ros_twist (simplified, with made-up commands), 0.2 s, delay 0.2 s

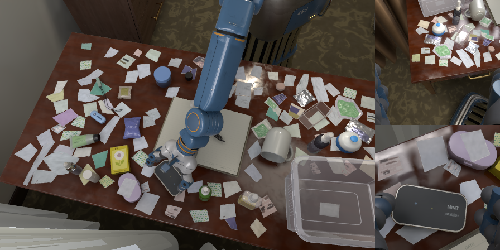R 425 -757 66, 9 -62 -78, -97 -25 9, 90, tips 0 -57 116, 15 56 118, -15 55 117. L 427 61 319, 47 -61 -64, -80 -61 0, 115, tips 0 72 116, 15 -71 117, -15 -71 117. Camera 610 -767 825, -34 17 -92, 53 85 -4

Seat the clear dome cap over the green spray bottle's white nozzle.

right_twist: {linear: {x: -0.141, y: 0.183, z: 0.031}, angular: {x: -0.08, y: 0.26, z: 0.57}}
right_gripper: {position: 0.056}
right_thumb: {thumb_x: 0.000, thumb_y: 0.034, thumb_z: 0.000}
right_index: {index_x: 0.000, index_y: -0.030, index_z: 0.000}
right_middle: {middle_x: 0.000, middle_y: -0.032, middle_z: 0.000}
left_twist: {linear: {x: 0.000, y: 0.000, z: 0.000}, angular: {x: 0.00, y: 0.00, z: 0.00}}
left_gripper: {position: 0.115}
left_thumb: {thumb_x: 0.000, thumb_y: 0.000, thumb_z: 0.000}
left_index: {index_x: 0.000, index_y: 0.000, index_z: 0.000}
left_middle: {middle_x: 0.000, middle_y: 0.000, middle_z: 0.000}
